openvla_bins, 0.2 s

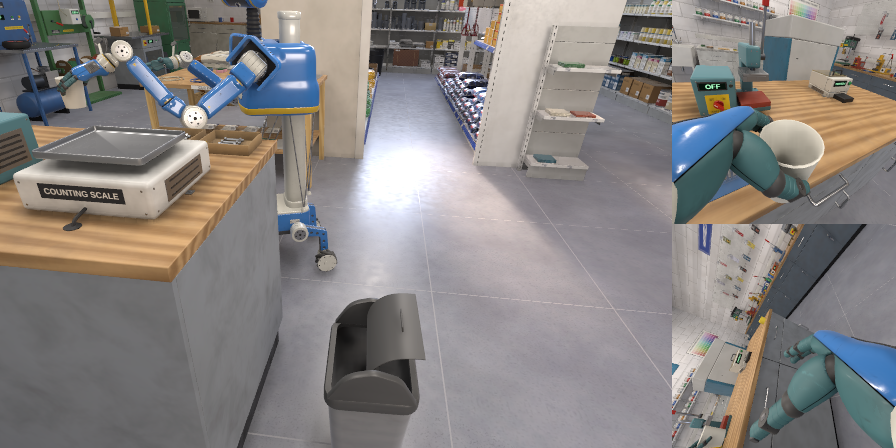R -944 -810 2047, -7 37 -93, -94 28 19, 96, tips 15 -12 123, 21 106 124, 4 106 125. L -941 -486 1444, -74 47 48, 26 -46 85, 70, tips 16 -7 125, 21 -92 125, 4 -92 125. Base. Camera 1314, 2 -88 -48

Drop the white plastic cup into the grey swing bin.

128 128 129 128 128 128 255 128 128 128 128 128 128 128 128 128 128 128 129 128 128 128 147 128 128 128 128 128 128 128 128 128 121 130 130
